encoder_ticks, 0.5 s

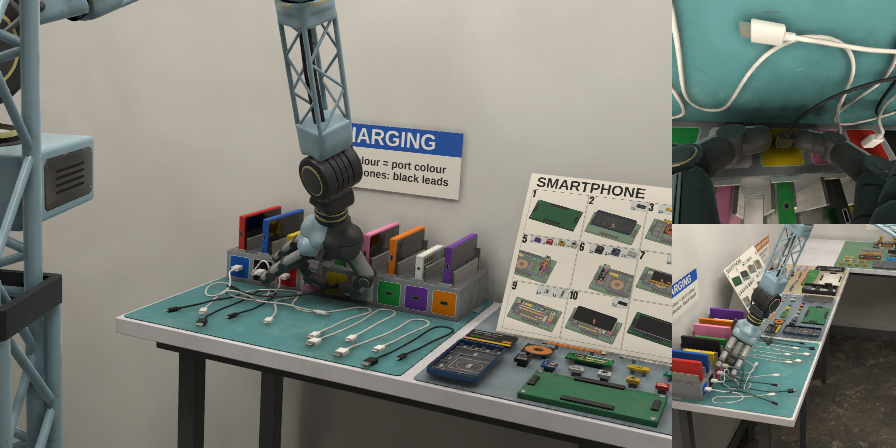R joints 38 60 7 97 -81 -11 -29, 762 -361 27, 49 0 -87, 20 97 12, 22, tips 0 -25 159, 30 125 157, 0 20 160, -30 124 157. Torso joints 645. Camera -939 -542 495, 97 10 -20, 12 -99 5
2482,2733,2132,3157,1122,1927,1721,22,0,-25,159,30,125,157,0,20,160,-30,124,157,645

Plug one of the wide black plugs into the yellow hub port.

2440,2733,2050,3220,1413,1763,1457,18,0,-22,158,30,124,157,0,20,160,-30,125,157,644
